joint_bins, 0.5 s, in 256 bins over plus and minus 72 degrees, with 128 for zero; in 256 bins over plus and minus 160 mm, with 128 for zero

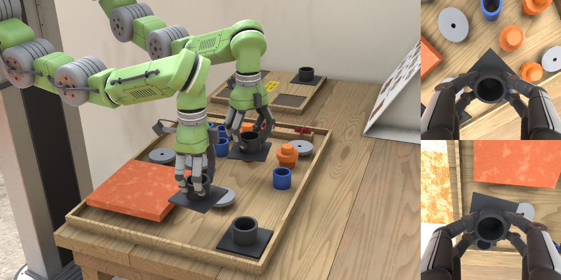R joints -2 42 30 37 127 139 22, 668 -182 925, 1 0 -100, -28 96 0, 37, tips 19 -26 146, 18 26 146, -18 26 146, -18 -26 146. L joints -14 48 18 44 126 140 21, 660 54 923, 0 0 -100, 48 88 0, 35, tips 19 24 146, 18 -27 146, -18 -27 146, -18 26 146. Torso joints 669. Base. Camera 1247 -934 1515, -52 72 -46, 83 56 -5

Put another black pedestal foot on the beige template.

108 119 134 135 119 140 145 45 128 128 128 128 128 128 128 128 128 128 128 128 145 104 151 138 110 151 123 40 128 128 128 128 128 128 128 128 128 128 128 128 128 128 128 128
